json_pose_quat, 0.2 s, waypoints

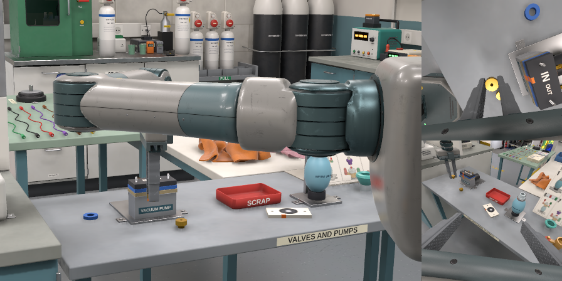R 535 -60 275, 44 74 -51, 85 -53 -3, 128. L 554 541 91, 0 0 -100, 98 21 0, 25. Base. Camera -1016 413 568, 98 0 -22, 0 -100 2
{"right": {"position": [0.535, -0.060, 0.275], "rotation": [0.252, -0.764, -0.416, -0.423], "gripper": 0.128}, "left": {"position": [0.554, 0.541, 0.091], "rotation": [0.001, -0.630, -0.777, 0.001], "gripper": 0.025}, "base": [0.000, 0.000, 0.000]}

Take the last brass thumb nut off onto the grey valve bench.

{"left": {"position": [0.554, 0.541, 0.052], "rotation": [0.001, -0.706, -0.709, 0.001], "gripper": 0.000}}
